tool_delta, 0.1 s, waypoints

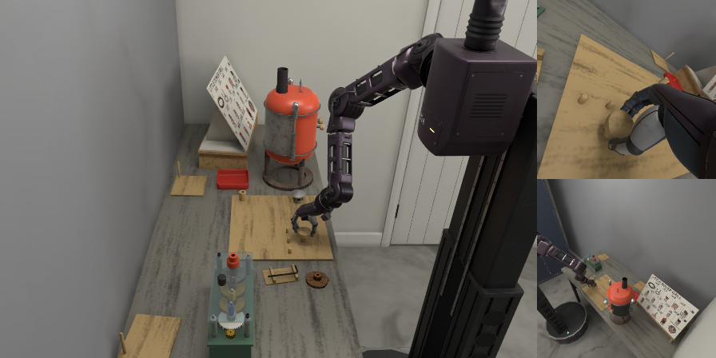R 139 926 1190, 0 100 0, -88 -1 48, 39, tips 13 11 105, 20 63 105, 5 63 105, -8 34 49, -18 34 44. Base. Camera 983, 1 52 85, 100 -3 0

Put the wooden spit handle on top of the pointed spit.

R500500489501500501486t501515498i499493499m500492498r499501499l500500500 B501500500
